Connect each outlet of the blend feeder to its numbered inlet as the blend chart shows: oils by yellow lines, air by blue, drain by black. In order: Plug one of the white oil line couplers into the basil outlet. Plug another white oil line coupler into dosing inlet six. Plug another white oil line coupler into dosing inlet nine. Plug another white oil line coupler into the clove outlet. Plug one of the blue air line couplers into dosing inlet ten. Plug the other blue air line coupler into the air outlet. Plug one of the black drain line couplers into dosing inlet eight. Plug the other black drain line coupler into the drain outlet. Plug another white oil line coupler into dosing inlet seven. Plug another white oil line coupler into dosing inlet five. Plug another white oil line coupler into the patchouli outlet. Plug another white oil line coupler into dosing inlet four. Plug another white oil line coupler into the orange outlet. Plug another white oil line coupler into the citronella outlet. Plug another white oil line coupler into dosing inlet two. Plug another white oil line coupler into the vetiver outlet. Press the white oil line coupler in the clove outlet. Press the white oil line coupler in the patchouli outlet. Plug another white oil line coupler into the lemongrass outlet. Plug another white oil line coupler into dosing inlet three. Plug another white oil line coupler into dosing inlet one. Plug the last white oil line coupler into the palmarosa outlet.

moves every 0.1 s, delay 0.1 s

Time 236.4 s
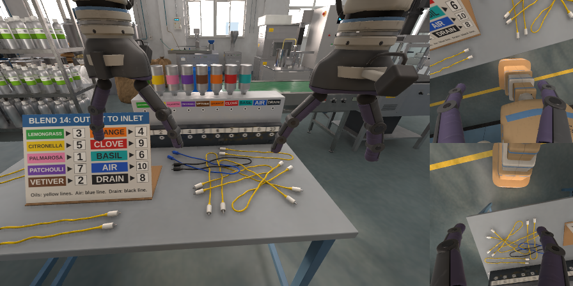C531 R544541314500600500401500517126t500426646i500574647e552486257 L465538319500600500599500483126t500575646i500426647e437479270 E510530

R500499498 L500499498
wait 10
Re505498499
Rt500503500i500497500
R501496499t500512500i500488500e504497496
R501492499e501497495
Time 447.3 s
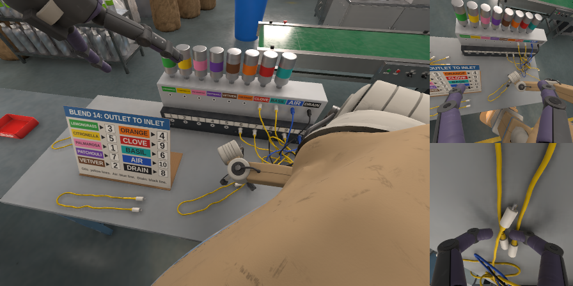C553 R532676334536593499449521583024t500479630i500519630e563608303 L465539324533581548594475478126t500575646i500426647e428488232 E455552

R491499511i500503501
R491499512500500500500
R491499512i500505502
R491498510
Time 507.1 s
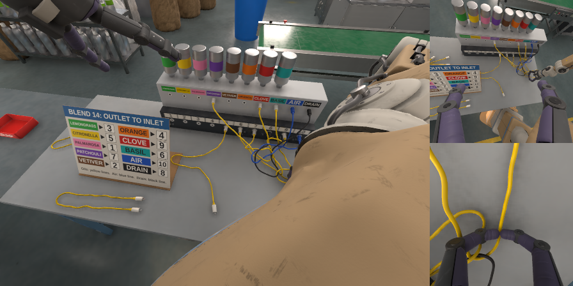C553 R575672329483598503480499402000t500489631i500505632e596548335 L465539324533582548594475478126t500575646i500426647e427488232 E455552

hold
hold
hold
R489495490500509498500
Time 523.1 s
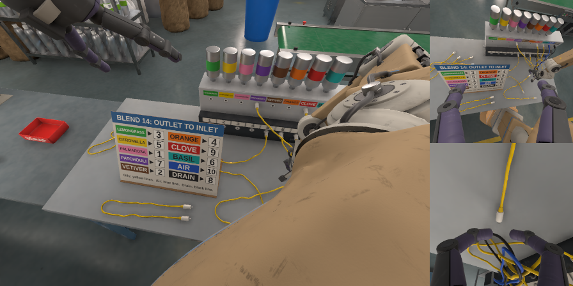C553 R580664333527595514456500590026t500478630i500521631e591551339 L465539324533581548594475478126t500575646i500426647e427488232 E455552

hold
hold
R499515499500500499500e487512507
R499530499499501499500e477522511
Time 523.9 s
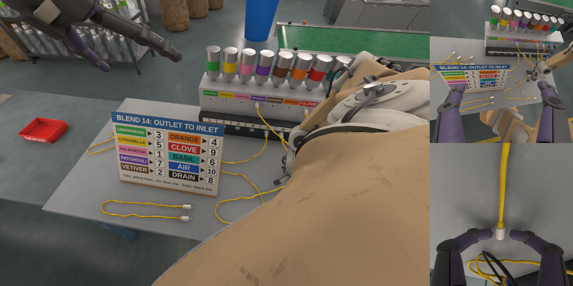C553 R581676333529595511461501592026t500478630i500521631e583560342 L465539324533582548594475478126t500575646i500426647e427488232 E455552

R500501498
hold
hold
Rt500506501i500496501
hold
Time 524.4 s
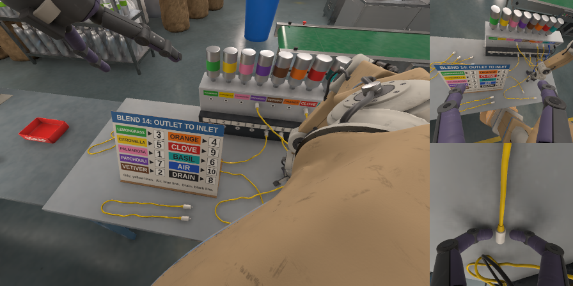C553 R581678333529595511461501592025t500478630i500520630e583561343 L465539324533581548594475478126t500575646i500426647e427488232 E455552

Ri500496501
Rt500502500i500495500
Rt500502500i500495500
hold
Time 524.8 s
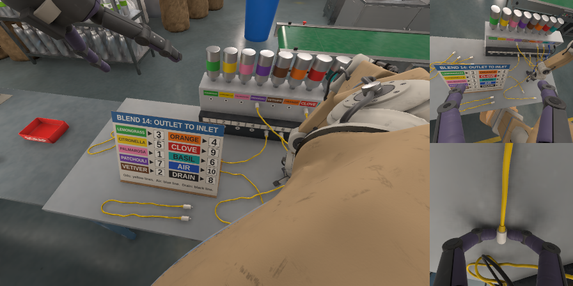C553 R581678333529595511461501592015t500484630i500516630e583561343 L465539324533581548594475478126t500575646i500426647e427488232 E455552

R500499499t500501499i500495498
Rt500508494i500485491
Rt500515489i500476482
Rt500516490i500476483
Rt500513493i500480488
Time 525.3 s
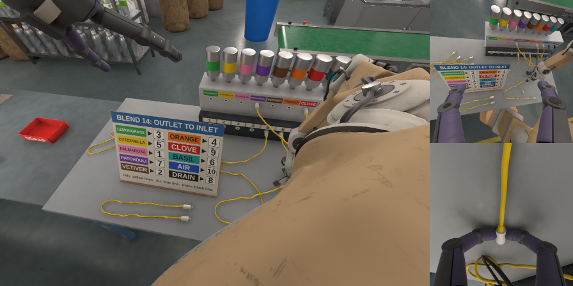C553 R581678333529595511461501592009t500486628i500512629e583561343 L465539324533582548594475478126t500575646i500426647e427488232 E455552

Rt500509496i500485493
Rt500507497i500488495
Ri500488494
hold
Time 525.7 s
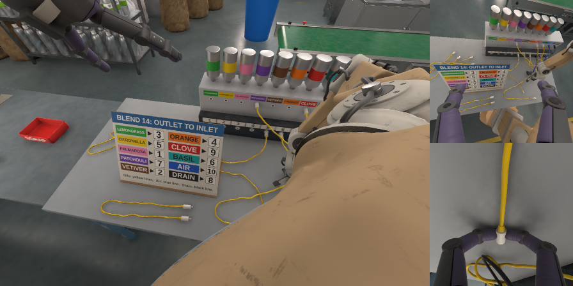C553 R581678333529595511461501592010t500486629i500512630e583561343 L465539324533581548594475478126t500575646i500426647e427488232 E455552

R499496499
R494480502500496500500
R485465506501491500500
R471466513501485500500t500509495i500486492
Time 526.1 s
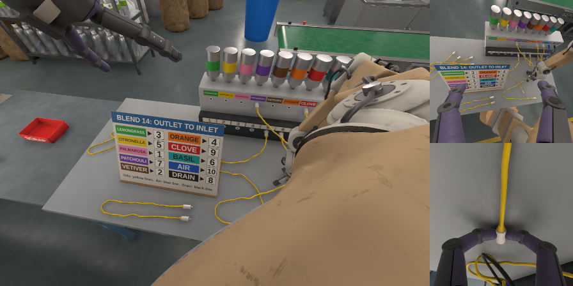C553 R580675333529595512460501591010t500486629i500512630e584559343 L465539324533582548594475478126t500575646i500426647e427488232 E455552

R459478519500481500500t500511494i500483490
R454487522500479499500t500513492i500480487
R452490523500479499500t500514491i500478485
R453491524501480500500t500516490i500476483
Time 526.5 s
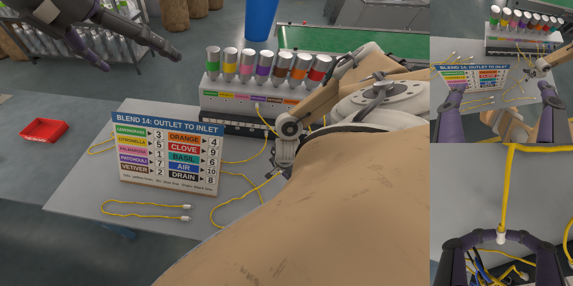C553 R565665341524595519438500578009t500486629i500512630e581556345 L465539324533582548594475478126t500575646i500426647e427488232 E455552

R454491527501479500500t500513492i500480487e472501512
R457492530501479500500t500509495i500485492e475497511
R460492532500480500500t500507496i500488493
R465494536500479500500
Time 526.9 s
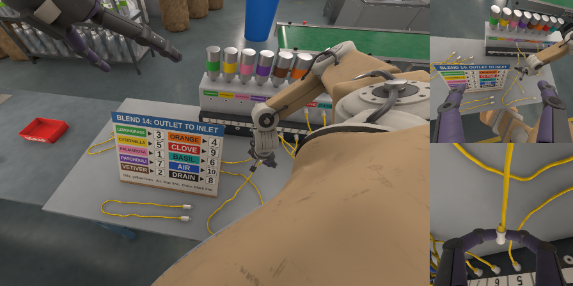C553 R546662353517595526417500556009t500486629i500512630e570557350 L465539324533582548594475478126t500575646i500426647e427488232 E455552

R473497540501478500500
R487501546501478500500t500509495i500486492
R502503546500480501500t500511494i500483490
R512504538501487501500t500513492i500480487
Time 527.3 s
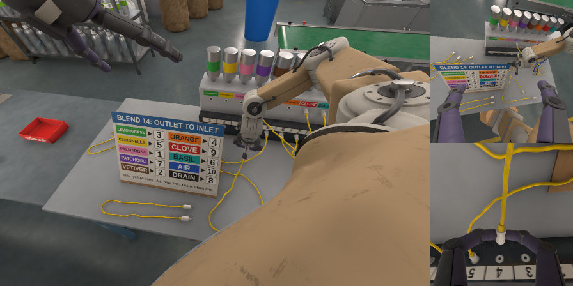C553 R534662370509595529404501528010t500486629i500512630e567556351 L465539324533581548594475478126t500575646i500426647e428488232 E455552

R516503527501494501500t500514491i500478485
R517503520t500516489i500476482
R516503517t500515490i500476483
R510501510t500512493i500481488
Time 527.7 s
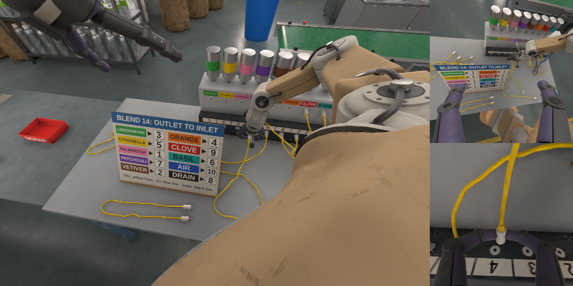C553 R539664383505595530401500516009t500486629i500512630e570555350 L465539323533581548594475478126t500575646i500426647e427488231 E455552

R505499503t500508496i500486492
Rt500507496i500488493
hold
hold
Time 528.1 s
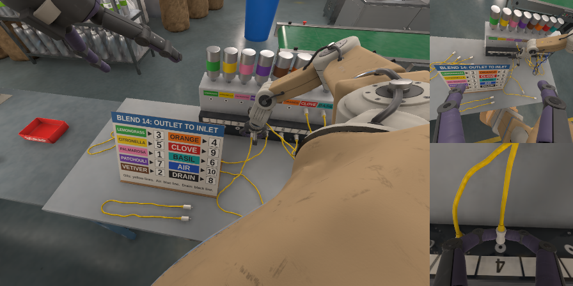C553 R542665387505595530401500517009t500486629i500512630e571555350 L465539323533581548594475478126t500575646i500426647e427488231 E455552

hold
hold
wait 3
R500498501499500500500
R500498505497500500500
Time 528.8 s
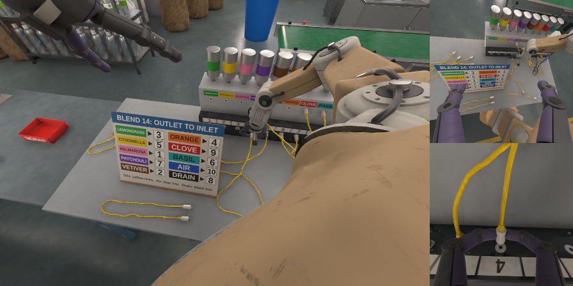C553 R542665387505595530401500517010t500486629i500512630e571555350 L465539323533582548594475478126t500575646i500426647e427488231 E455552

R500498508497500501500
R501498509
R502498508
R501498506
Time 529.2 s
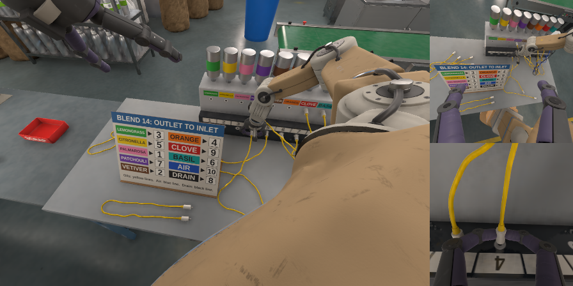C553 R543665390504596527401499517010t500486629i500512630e570555350 L465539323533581548594475478126t500575646i500426647e427488231 E455552

R501497507t500509494i500485491
R502498508t500511493i500482489
R502498510t500513492i500480487
R502498511t500515491i500477485
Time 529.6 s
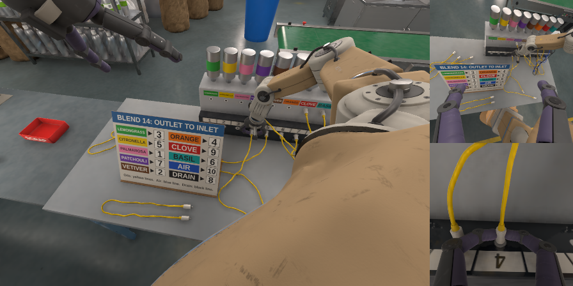C553 R543665392504596527401500516009t500486629i500512629e569556351 L465539324533581548594475478126t500575646i500426647e428488233 E455552

R502497510t500516490i500475482
R501497508t500517489i500474481
R501497506
R501497502
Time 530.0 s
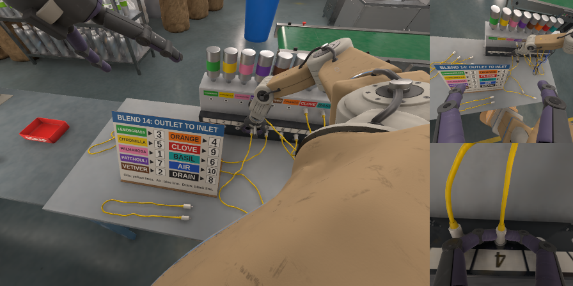C553 R543665394504596527401500516009t500486628i500512629e569556352 L465539324533581548594475478126t500575646i500426647e428488233 E455552

R500497501501501500500
hold
hold
R500498498
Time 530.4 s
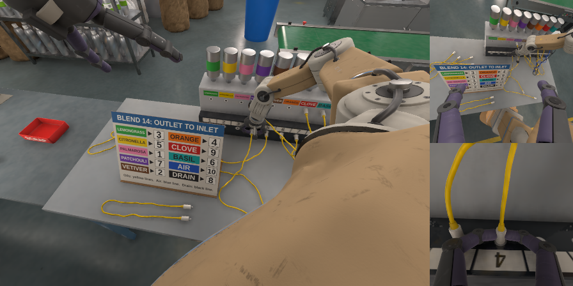C553 R543665393504596528401500517009t500486628i500512629e569556351 L465539324533582548594475478126t500575646i500426647e428488232 E455552

hold
hold
hold
hold
R500498498
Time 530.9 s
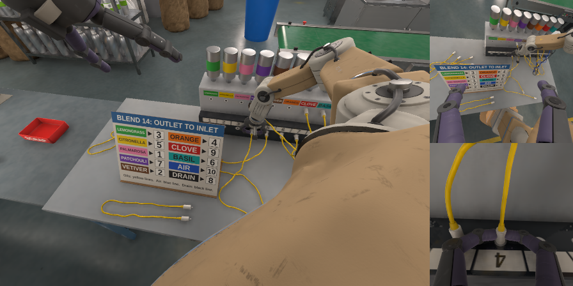C553 R543665392504596528401500517009t500486628i500512629e569556350 L465539324533581548594475478126t500575646i500426647e427488232 E455552

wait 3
Rt500511494i500483490
Rt500502499i500496499
Rt500498500i500501500
Rt500496500i500503500
Rt500493501i500507500
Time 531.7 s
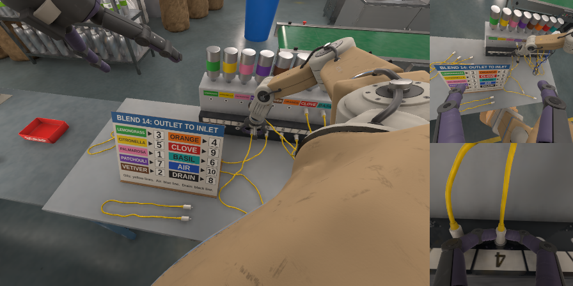C553 R543665392504596528401500517011t500485629i500513630e569556350 L465539323533581548594475478126t500575646i500426647e427488232 E455552

Rt500493501i500508500
Rt500496501i500507501
Rt500499500i500503501
Rt500501500
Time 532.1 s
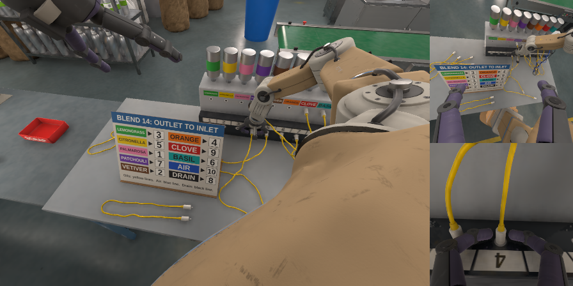C553 R543665392504596528401500517026t500478630i500520630e569556350 L465539323533582548594475478126t500575646i500426647e427488231 E455552

hold
R498493491
R493482473
R489475458500497500500
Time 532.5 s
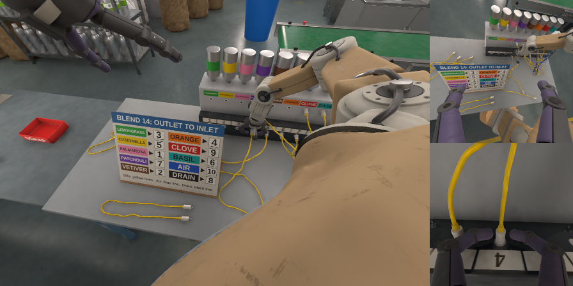C553 R542663390504596528401500517026t500479630i500521631e570555350 L465539323533582548594475478126t500575646i500426647e427488231 E455552

R489477454501491500500
R493482456501483500500
R499489464501475500500
R504493469501470500500
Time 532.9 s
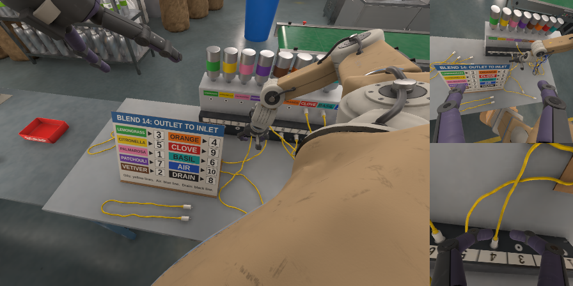C553 R539655373499596530400499500026t500479630i500521631e579550348 L465539323533581548594475478126t500575646i500426647e427488232 E455552

R508496470501468500500
R509496471501468500500
R510496471501467501500
R509496472501467501500
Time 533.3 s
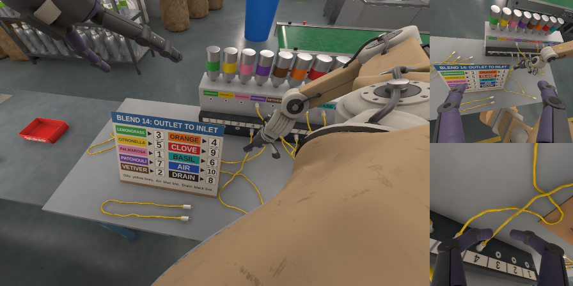C553 R541654360487595528411500455026t500479630i500521631e590547341 L465539324533582548594475478126t500575646i500426647e427488232 E455552

R509497472501468501500
R510497472501467501500
R510497472501468502500
R510497472501468502500
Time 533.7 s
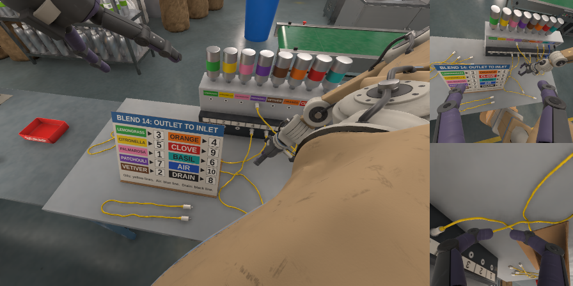C553 R545653349474595519441500419026t500479630i500521631e598543335 L465539324533581548594475478126t500575646i500426647e427488232 E455552

R511498473501468502500e511494488 Le502501502
R512499473500467502500
R512500474500467502500
R513501474500468501500
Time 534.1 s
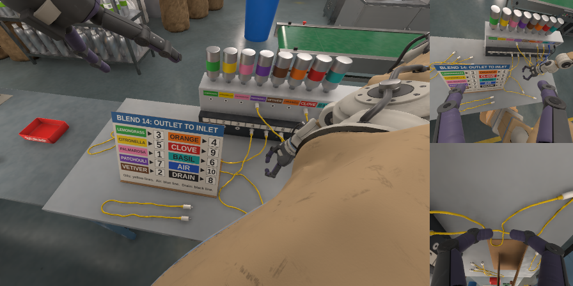C553 R549653338465594506484500401026t500479630i500521631e603539330 L465539324533581548594475478126t500575646i500426647e427488232 E455552

R513502474500468501500
R513502475500468501500
R514502475500467501500
R514502475499468501500
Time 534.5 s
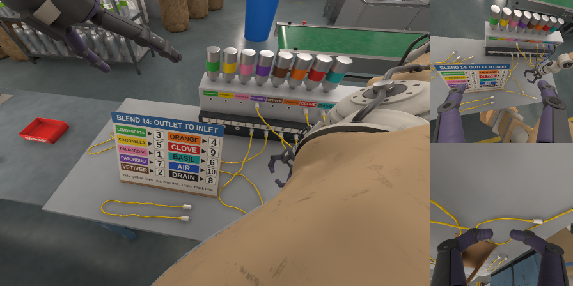C553 R555654327465593489530500405026t500479630i500521631e603538329 L465539324533582548594475478126t500575646i500426647e427488232 E455552

R513502474499467502500
R512502474499468501500
R513502474499467501500
R513502474498467501500
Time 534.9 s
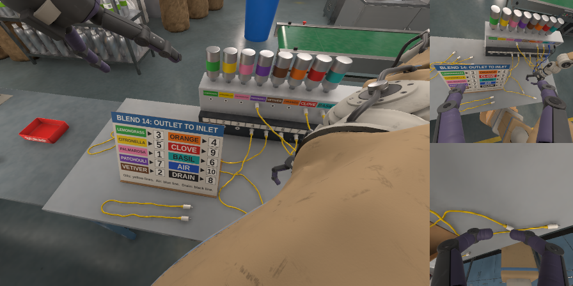C553 R561656316472592473570500429026t500479630i500521631e602539331 L465539324533582548594475478126t500575646i500426647e427488232 E455552

R513502474498468500500
R512502474499468500500
R511502474499467500500
R509502473498468500500
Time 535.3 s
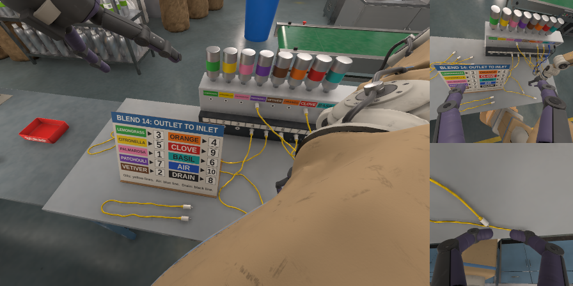C553 R566657306487591461595500469026t500479630i500521631e599542334 L465539324533582548594475478126t500575646i500426647e427488232 E455552

R508501471498468500500
R507501471499468500500
R506501471499468499500
R504501471499468499500e474526515
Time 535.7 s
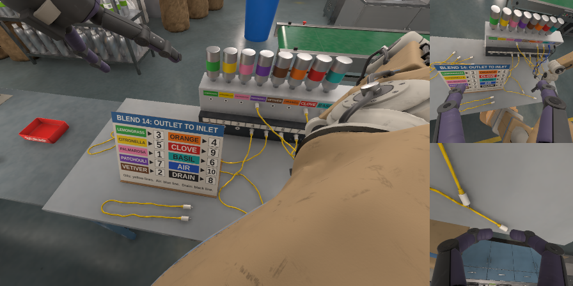C553 R570658294506590458599500516026t500479630i500521631e594548337 L465539324533582548594475478126t500575646i500426647e427488232 E455552

R504500470499468499500
R504501472499468499500
R504504472499468498500e461545506
R504508475499469498500e455549500
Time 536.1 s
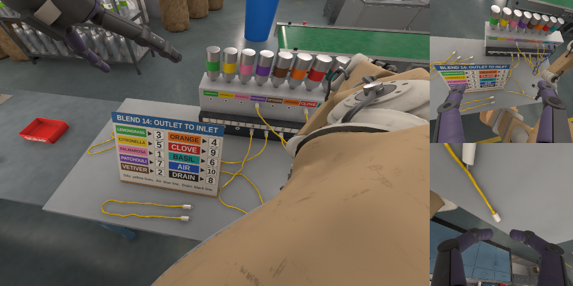C553 R573659283526589464581500559026t500479630i500521631e582561343 L465539324533582548594475478126t500575646i500426647e427488232 E455552

R503515480499471498500
R502517486500476499500
R500510493500488499500
hold
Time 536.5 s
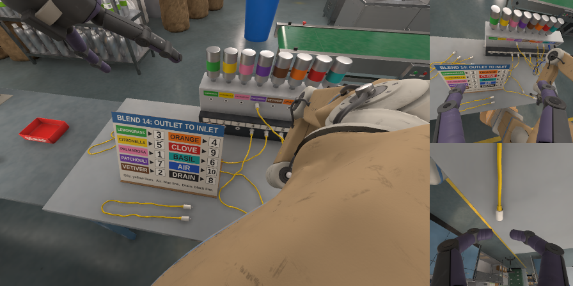C553 R575665276539589475554500584026t500479630i500521631e565580341 L465539324533582548594475478126t500575646i500426647e428488232 E455552

hold
R500499499500500500500
hold
hold
R501515497
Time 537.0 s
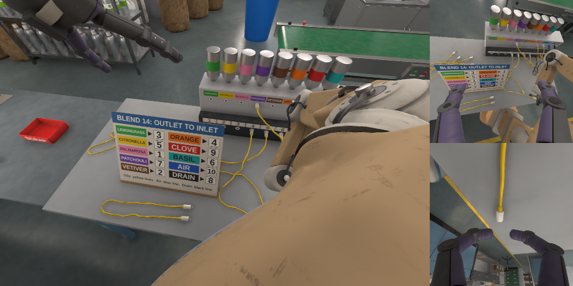C553 R574666276540588475553500585026t500479630i500521631e562582341 L465539324533582548594475478126t500575646i500426647e427488232 E455552

R503530495
R503528496
R500517498
R499509499500501501500
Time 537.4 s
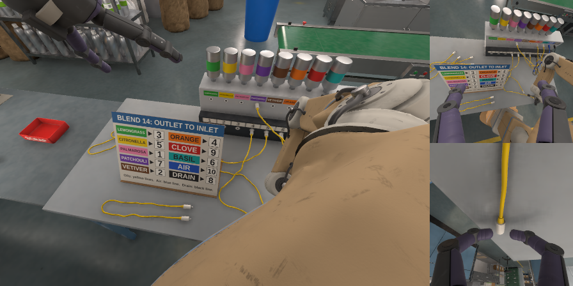C553 R575675275541588475552500585026t500479630i500521631e562585338 L465539324533582548594475478126t500575646i500426647e427488232 E455552

R500504499
hold
R500500499
hold
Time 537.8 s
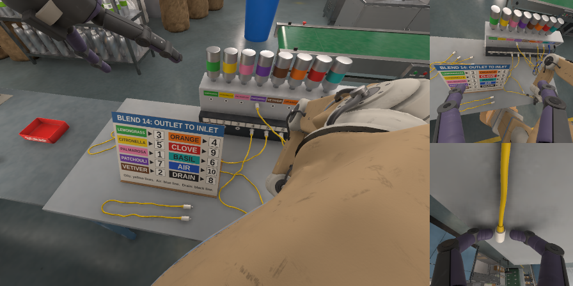C553 R575678275540588475553500585025t500479630i500521630e563586337 L465539324533581548594475478126t500575646i500426647e428488232 E455552

Rt500504501i500496501
hold
Rt500504500i500495500
Rt500503500i500495500
Ri500495500
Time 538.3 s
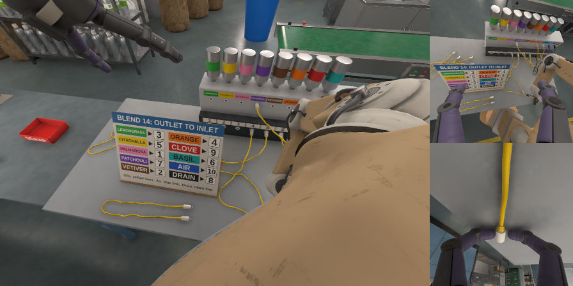C553 R575678275540588475553500585018t500483630i500517630e563586337 L465539324533581548594475478126t500575646i500426647e428488232 E455552

Rt500502501
R500500499501500500500t500498500i500500501
Rt500505496i500490494
R500500499t500513492i500479486
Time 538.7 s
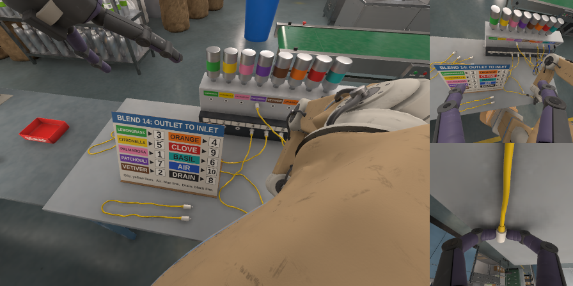C553 R575678275540588475553500585013t500484630i500514630e563586337 L465539324533581548594475478126t500575646i500426647e428488232 E455552

Rt500518489i500474480
Rt500514492i500480486
Rt500511495i500483491
Rt500507498i500488495
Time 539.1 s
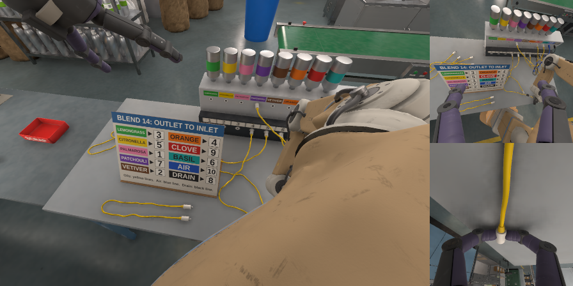C553 R575678275540588475553500585009t500486628i500512628e563586337 L465539324533582548594475478126t500575646i500426647e427488232 E455552

Rt500507497
hold
R500496499500501500500t500511494i500483489
R500480501500507500500t500508496i500487493
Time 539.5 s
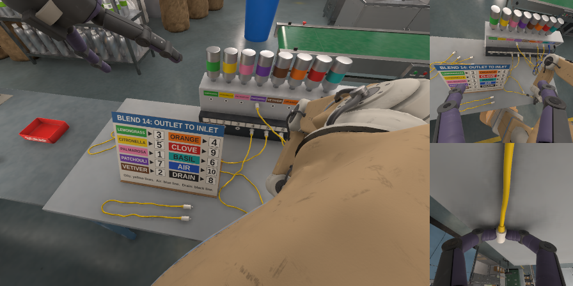C553 R575678275540588475553500585010t500486629i500512630e563586337 L465539324533581548594475478126t500575646i500426647e428488232 E455552

R500465505500513500500
R500465510500522500500i500486492
R499475514500529500500t500510494i500483489
R498482519500533500500t500512493i500480487
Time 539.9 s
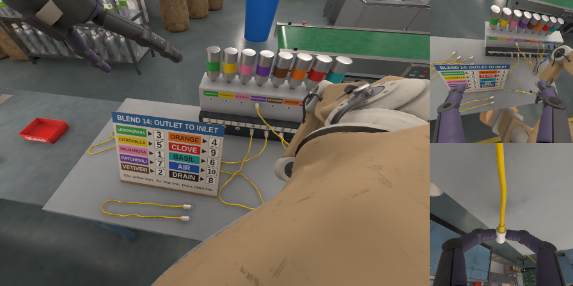C553 R575666278533589467572500570010t500486629i500512630e572576341 L465539324533581548594475478126t500575646i500426647e428488232 E455552

R498486522500533500500t500514492i500478485
R498488526500533501500t500516490i500476483
R498488527501533501500t500517488i500474480
R498488527501534500500t500515490i500476483
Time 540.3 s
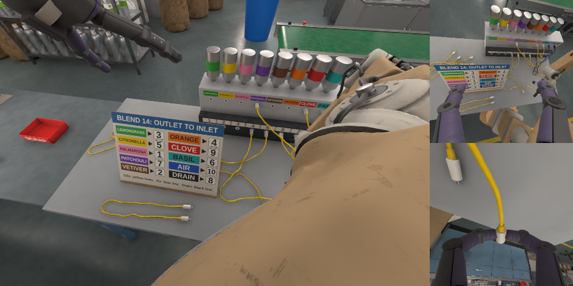C553 R573661288513589456596500529009t500486629i500512629e588557340 L465539324533581548594475478126t500575646i500426647e427488232 E455552

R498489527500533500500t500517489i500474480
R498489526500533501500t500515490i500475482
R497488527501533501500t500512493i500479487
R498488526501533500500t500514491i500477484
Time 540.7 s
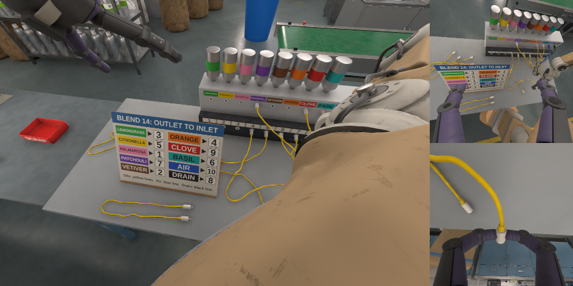C553 R571656300491589455598500481009t500486629i500512629e598544335 L465539324533581548594475478126t500575646i500426647e427488232 E455552

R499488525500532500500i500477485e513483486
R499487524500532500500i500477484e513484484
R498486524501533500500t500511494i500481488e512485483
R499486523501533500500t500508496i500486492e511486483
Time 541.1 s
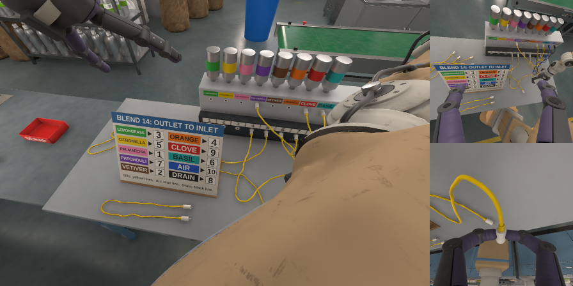C553 R570652311473589464579499438009t500486629i500512629e603535329 L465539324533581548594475478126t500575646i500426647e427488232 E455552

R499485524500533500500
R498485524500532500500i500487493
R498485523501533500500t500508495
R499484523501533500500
